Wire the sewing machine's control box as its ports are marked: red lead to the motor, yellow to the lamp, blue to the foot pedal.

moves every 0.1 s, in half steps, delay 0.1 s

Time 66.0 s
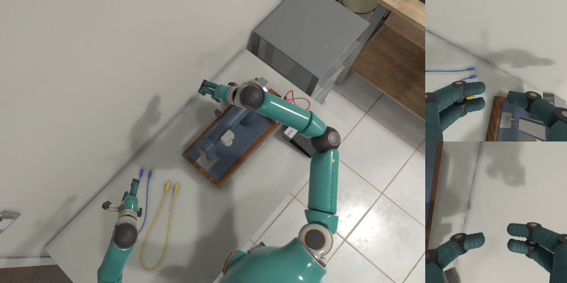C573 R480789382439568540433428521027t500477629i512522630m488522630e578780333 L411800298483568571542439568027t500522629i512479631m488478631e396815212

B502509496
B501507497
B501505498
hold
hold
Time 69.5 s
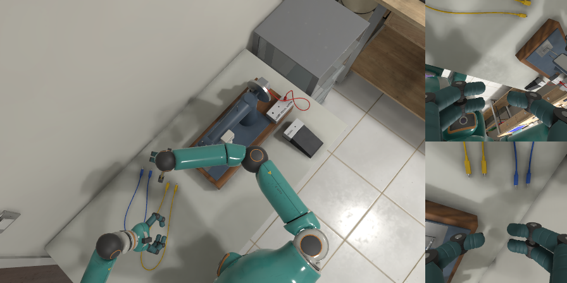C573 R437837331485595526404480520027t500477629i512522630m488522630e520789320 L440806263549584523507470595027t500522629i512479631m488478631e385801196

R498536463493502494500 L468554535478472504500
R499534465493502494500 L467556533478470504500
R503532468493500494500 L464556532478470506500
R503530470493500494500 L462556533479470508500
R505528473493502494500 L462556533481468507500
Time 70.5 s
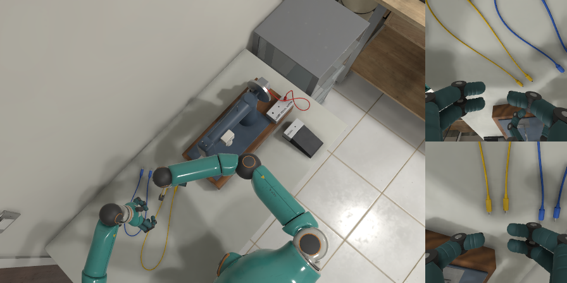C573 R439854314496599514403493524027t500477629i512522630m488522630e515798316 L419837280530595510451506587027t500522629i512479631m488478631e387806205

R506518484494500496500 L469544523485466511500
R507518486494500496500 L470542521487468510500
R507518488494502496500 L470538521487466510500
R506518489494502496500e499504498 L472536520488466512500
R502516490495500498500 L476534516491466513500
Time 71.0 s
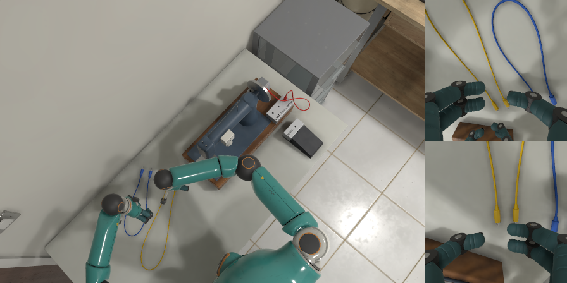C573 R441859310500600508403498525027t500477629i512522630m488522630e515802316 L410848286518598505425511566027t500522629i512479631m488478631e389807211

R501516493493500499500 L479530512493466512500
R504516494493500499500 L484526512493466512500
R503514496494500501500 L485522511493466514500
R502514499495500503500 L488518508496466515500
R502514499494502501500 L492514506497468512500
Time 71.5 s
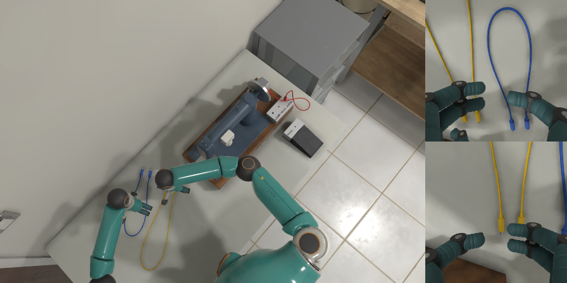C573 R441864308500600502403500525027t500477629i512522630m488522630e515804316 L404856289505600501407504537027t500522629i512479631m488478631e391809216

L495508503497480508500
hold
hold
hold
R495518504501498502500t500501500i500499500m500499500
R493536510501496502500t500504499i500497499m500497499
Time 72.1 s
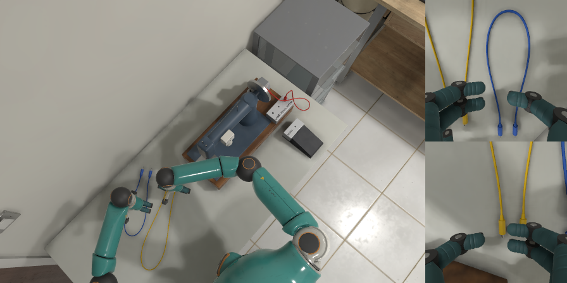C573 R442865308500600500403500526027t500477629i512522630m488522630e516806316 L403857290500600500403500525027t500522629i512479631m488478631e392809217

R494542507t500502500i500499500m500499500
R497540504t500504499i500497499m500497499
R498532501t500500501i500499501m500499501
R500522500t500501500i500498500m500498500
R508512498t500498501i500501501m500500501
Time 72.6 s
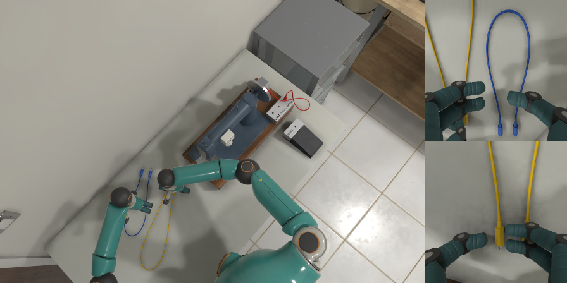C573 R440875309500600500403500524021t500481628i512519630m488519630e515811314 L403857290500600500403500526027t500522629i512479631m488478631e392809217

R518504496t500499500i500501500
R520500495
R515500495
R508502498
R500504500i500499500
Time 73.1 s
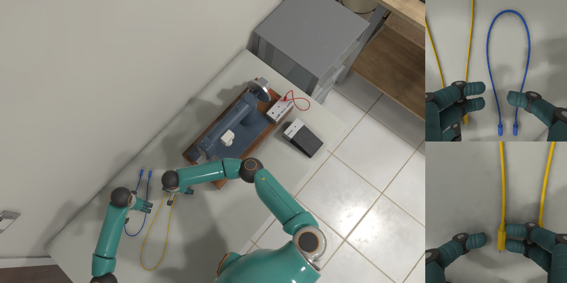C573 R444876309499600500403499524022t500480629i512520630m488519631e518812316 L403857290500600500403500526027t500522629i512479631m488478631e392809217

R494508501
R492510502
R495508503t500500501
R496506502
hold
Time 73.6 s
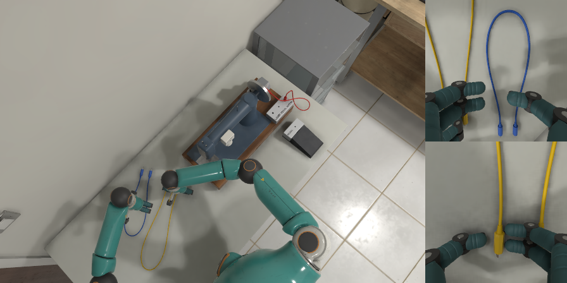C573 R443878309500600500403500524022t500480629i512519630m488519631e518813315 L403857290500600500403500526027t500522629i512479631m488478631e392809217

hold
Rt500504500i500496500m500496500
Rt500505500i500495500m500495500
hold
Rt500503500i500495500m500495500
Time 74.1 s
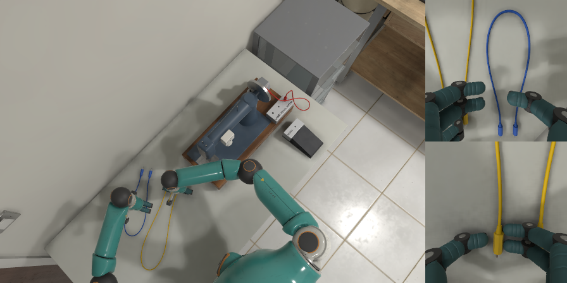C573 R443878309500600500403499524016t500483629i512516630m488516630e517813315 L403857290500600500403500526027t500522629i512479631m488478631e392809217

Rt500503501i500496501m500496501
Ri500496501m500496501
Rt500498500i500498500m500500501
Rt500501498i500498498m500498498
Rt500505496i500496497m500496497
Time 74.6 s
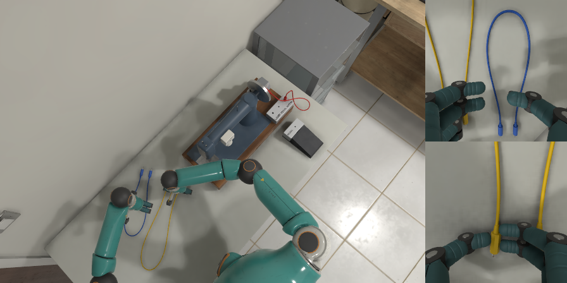C573 R443878309499600500403499524009t500485630i512511631m488511631e517813315 L403857290500600500403500526027t500522629i512479631m488478631e392809217

Rt500509496i500495497m500494497
R502500499
R502490499i500494498m500494498
R504478500i500493497m500493497 L504502503
R519470498505500497500t500507496 L520504519
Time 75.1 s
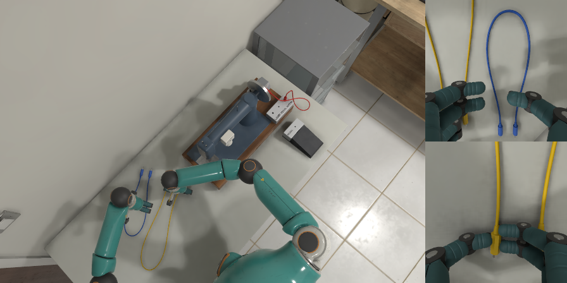C573 R443878309500600500403500524006t500487628i512511630m488511630e518813315 L403857290500600500403500526027t500522629i512479631m488478631e392809217

R539470493508498494500t500508496m500492497e521478521 L540510539
R556476483499496494500e537484527 L560518552
R572480475489496494500 L574524558
R582478473485496496500 L578522558
R586476477487496500500 L575520556
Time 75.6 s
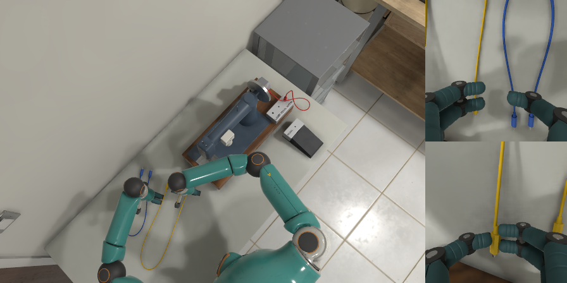C573 R455870305503600500402503522006t500487629i512510630m488510630e526809321 L415861301501600499403501526027t500522629i512479631m488478631e399811229

R578478488497502504500 L562518548
R564484499510508507500 L544516537
R534492502509508505500 L520510519
hold
L500500500
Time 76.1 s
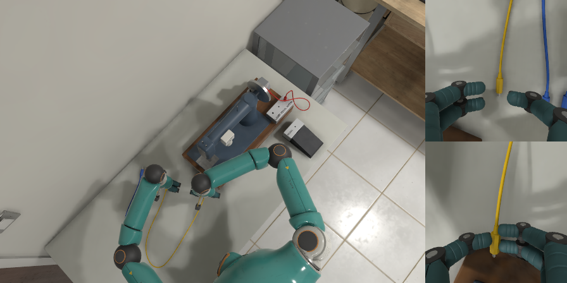C573 R473866303499600500403499524006t500487629i512510630m488510631e544809328 L430866312500600499403500526027t500522629i512479631m488478631e409813241

hold
hold
L494520501501498502500
L487540501
L491546500502498499500
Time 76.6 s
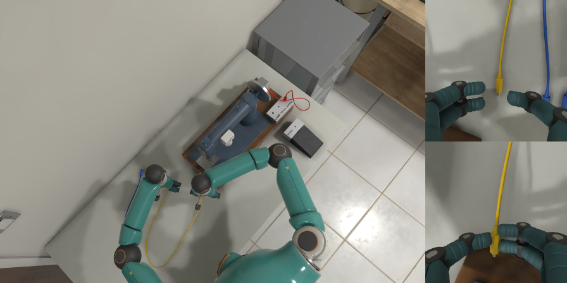C573 R473866303500600500403500525006t500487629i512510630m488510631e543809328 L429867312500600500403500525027t500522629i512479631m488478631e409814241

L496540500
L497534499
L500524500
L500514500
hold
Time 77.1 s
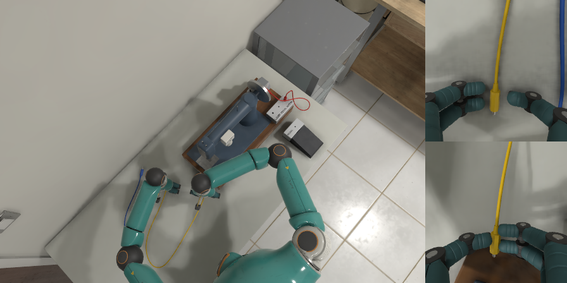C573 R473866303500600500403500525006t500487629i512510630m488510631e543809328 L428877312500600501403500524027t500522629i512479631m488479631e410818239

hold
Lt500496500i500504500m500504500
R500500500 Li500505500m500505500
Lt500496500
Lt500497500i500504500m500505500
Li500504501m500504501
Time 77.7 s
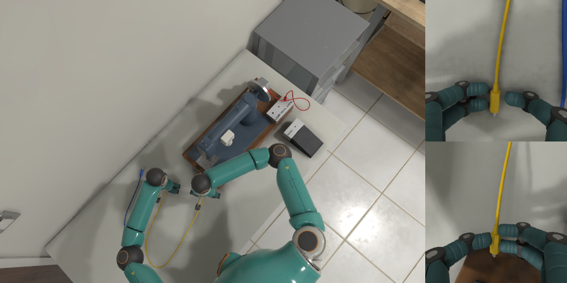C573 R473866302500600500403500525006t500487629i512510630m488510631e543809328 L428877312500600501403500524019t500519629i512483630m488483630e410819239

Lt500497501i500504501m500504501
Lt500497501i500504501m500504501
Lt500496500i500505500m500505500
Lt500496500i500505500m500505500
Lt500501500i500502500m500499500
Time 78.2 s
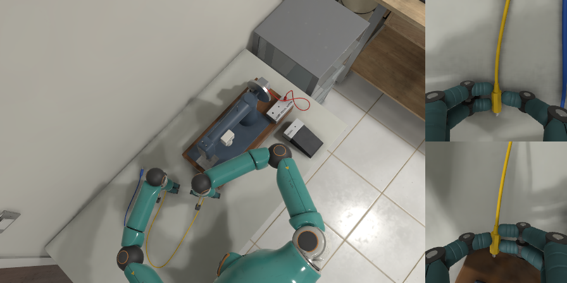C573 R473866302500600500403500525006t500487629i512510630m488510631e543809328 L428877312500600501403500524010t500515629i512489630m488488631e410819239

Lt500498498i500501499m500502499
Lt500494496i500504497m500505497
L499502498t500491495i500506496m500507496
L499492498t500492496i500506497
R500498500501498502500 L498480501t500492496m500507497
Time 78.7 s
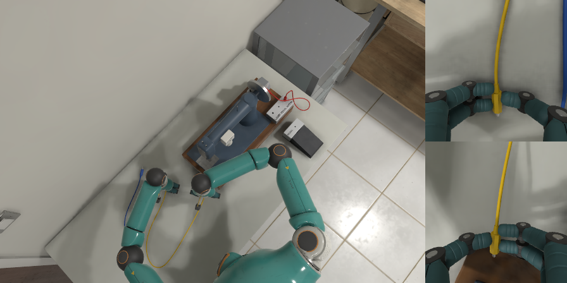C573 R473866302500600500403500525006t500487629i512510630m488510631e543809328 L428878312500600501403500524007t500514628i512490629m488490630e410819239

R504486505498494514500 L502468504502494499500i500506497
R511472508496492529500 L508466503504490498500
R519468513492496535500 L515470504506490495500t500492496i500507497
R521472517490500536500 L519474507510494489500
R522474518488504536500 L525478506510498484500e492512488
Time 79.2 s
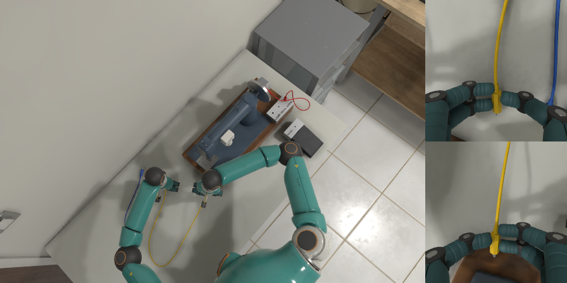C573 R475861304482598496404483521006t500487629i512510630m488510631e556809330 L429870313502600504402501519006t500513629i512491629m488490630e409816239

R524476518487506533500e597496494 L528480507510500484500
R517486512491504519500 L520490504507500490500
hold
L500502500499500498500
R498500501 L498500501
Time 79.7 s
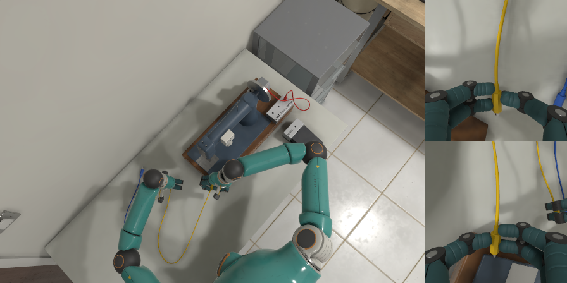C573 R479856307460591489410464526006t500487629i512510630m488510631e575808330 L435866314512599511402509518006t500513629i512491630m488490630e408818237

hold
hold
hold
R514490511493506514500 L521492503506502493500
R528482522487512528500 L542484505510502484500
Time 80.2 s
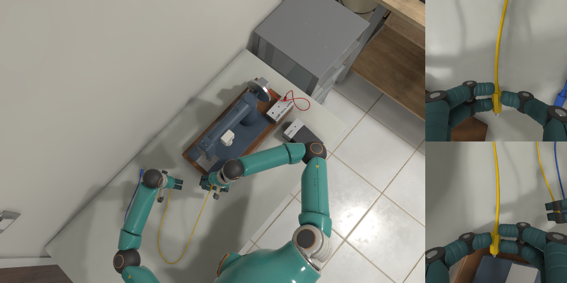C573 R479855307459591489411463527006t500487629i512510630m488510631e574808330 L435866315513599511402510518006t500513629i512491630m488490630e408818237

R539480526484516532500 L551478505511502481500
R539482526485518529500 L546478505511502481500
R540486528484520527500 L543476502511502481500
R542490529484522527500 L539476499511502481500
R542492529485524525500 L541476498511502481500
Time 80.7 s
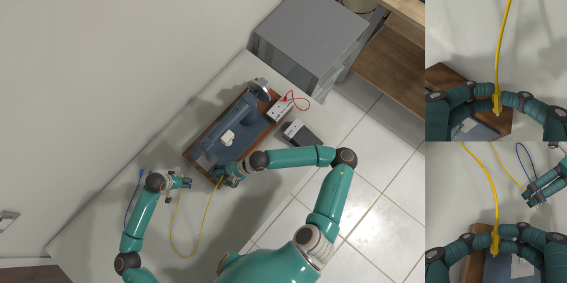C573 R489850315434574486430446548006t500487629i512510630m488510631e600806322 L448860316529593522406525522006t500513629i512491630m488490630e408821235

R542494529487526524500 L541476498509502482500
R540496530487528524500 L541476498508502483500
R540500530488528521500e547456464 L541476498508500483500
R541502531490528520500 L540478497507500481500
R539502532490530520500 L543476497507500481500
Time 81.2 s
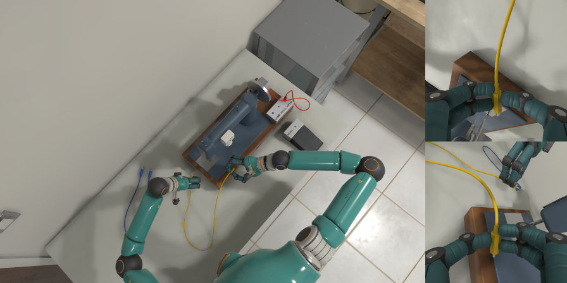C573 R500849324418556497458442569006t500487629i512510630m488510631e618797311 L460853316544585529411537526006t500513629i512491630m488490630e408825233

R539502535491532519500 L544474499505498482500
R539502537493532519500 L544476499505498482500
R539502537494532520500e523492474 L544474499505498482500e505510497
R538502539494532520500e522500476 L545474501502496481500e515518504
R540500543493532519500e515500480 L548472504501494479500
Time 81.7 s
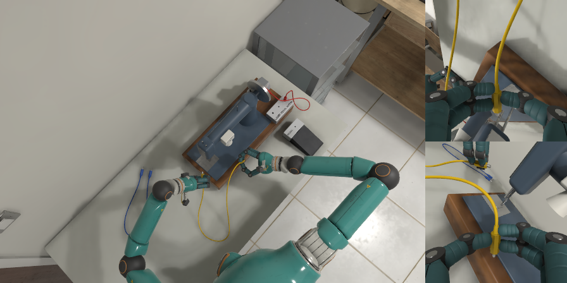C573 R511849334411540520492443581006t500487629i512510630m488510631e625789304 L473845316557574534418551527006t500513629i512491630m488490630e410829233

R539498546495532518500 L549472506501492479500
R538496548496532520500 L551470509501492479500
R540494552497532521500 L552470511501490478500
R542490557497532521500 L553468515500488476500
R542486562495532522500 L555466518500488476500
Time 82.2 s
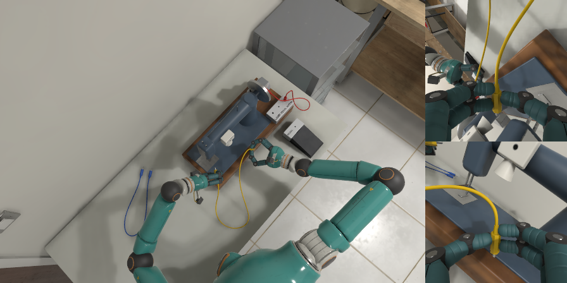C573 R521847348415525545528448581006t500487629i512510630m488510631e628789300 L487837319568561540428566521006t500513629i512491630m488490630e416834236

R541484565495530522500 L556466520499486474500
R542482566495530522500 L557466522498482472500
R542478571494528525500 L556466525497480470500
R542478571493526528500 L549470528497480470500
R539478568492524526500 L538478529497480470500
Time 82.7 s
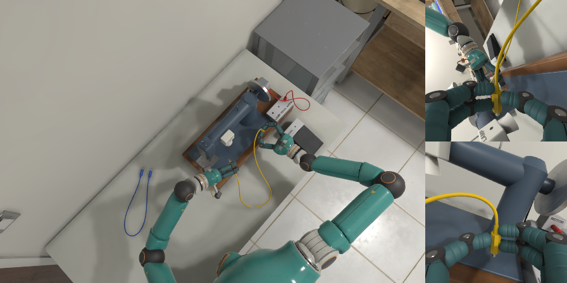C573 R533842368426511567559463571006t500487629i512510630m488510631e631794297 L503827326574543551445583509006t500513629i512491630m488490630e425839240

R535478565491522524500 L531484528496478469500
R531480556491516524500 L525488526496478469500
R527486549491514524500 L524490524496478469500
R525490544491512522500e497528499 L524490522496480469500
R520496537490506520500e497526499 L518490520498482468500
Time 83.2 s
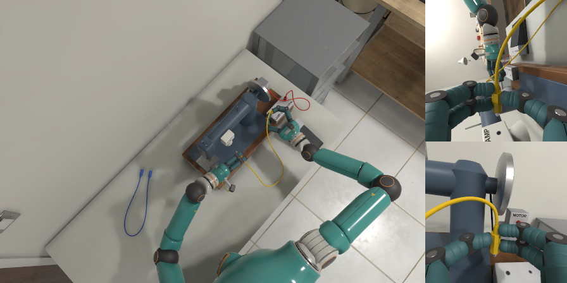C573 R542836384438501578577485562006t500487629i512510630m488510631e631803296 L511823333573523565472596497006t500513629i512491630m488490630e437847239

R515504528489502519500e498528496 L513494518500482467500e573548477
R511510519489498514500 L506500517500486467500e575548471
R504504509493498508500 L502498508501492479500
L499500503
R499500498500500500500
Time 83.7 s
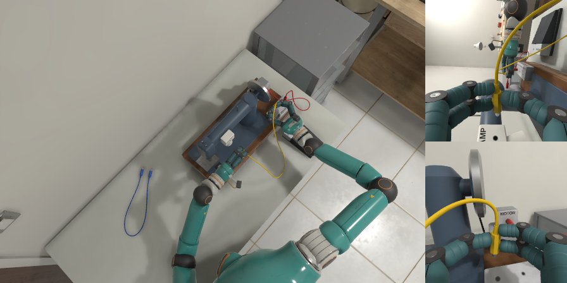C573 R545837390438500578578500562006t500487629i512510630m488510631e631809295 L513822337568506573497600495006t500513629i512491630m488490630e452857234

R500500500
hold
R500500500
hold
R500500500
R502516499506500493500
R501534497512500483500
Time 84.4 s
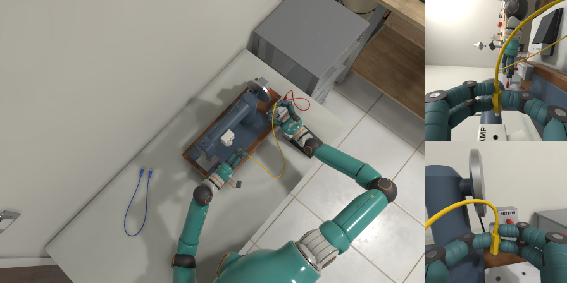C573 R545837390438500578578500562006t500487629i512510630m488510631e631810295 L513822338568506573497600496006t500513629i512491630m488490630e452857234

R501538497510500484500
R502532499506500493500
R502520499
hold
hold
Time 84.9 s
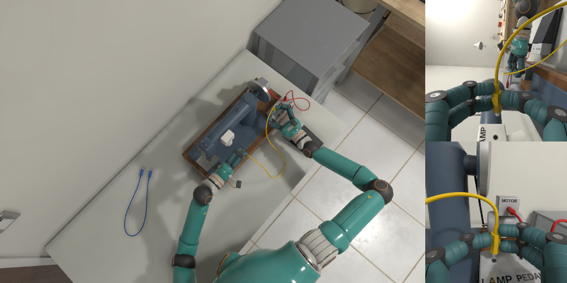C573 R545845389438500578578489562006t500487629i512510630m488510631e630815295 L513822338568506573496600496006t500513629i512491630m488490630e452857234

hold
hold
R500504500
R500508500499500498500
R500508500
R500508500
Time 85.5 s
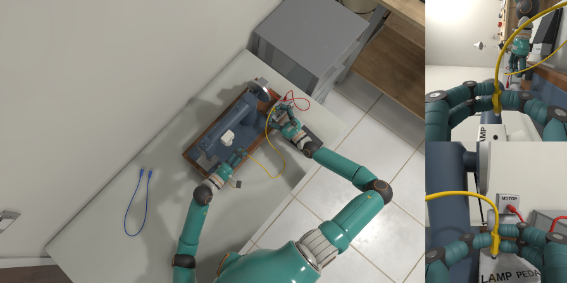C573 R546846389438501578578488562006t500487629i512510630m488510631e630816295 L513822338568506573496600496006t500513629i512491630m488490630e452857234

R500512500
R500512500
R500510500
hold
hold
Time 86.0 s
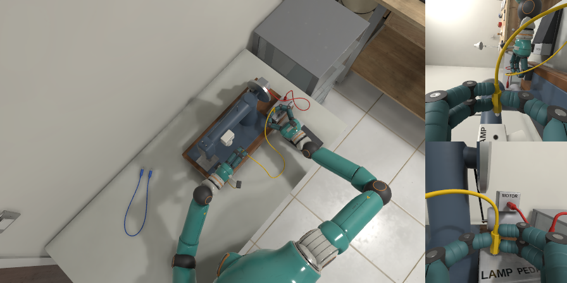C573 R545848389438501578578488562006t500487629i512510630m488510631e629817295 L513822337568506573496600496006t500513629i512491630m488490630e452857234

R502514499t500513493i500489495m500489494
R504520498497500499500t500516490i500486493m500486492
R503524496496500497500t500516489i500486492m500486491
R505528496494500496500t500516489m500485491
R505530497i500486492
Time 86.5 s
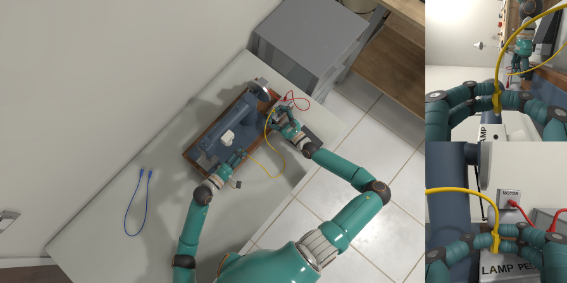C573 R546849389438501578578488562005t500488629i512510630m488510631e629818294 L513822337568506573497600496006t500513629i512491630m488490630e452857234

R506532495494500496500
R506534495
hold
hold
R506532495
R505526496497500499500 L502500504
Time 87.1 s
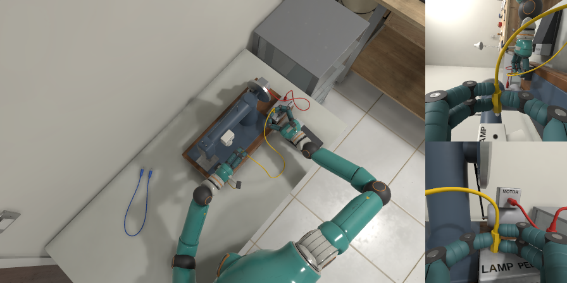C573 R546849389438503578578488562005t500488629i512510630m488510631e629818295 L513822337568506573497600496006t500513629i512491630m488490630e452857234

R505520497
R504514498498500501500
R504508498501500502500e500498500
R502502499
R503496501501500502500
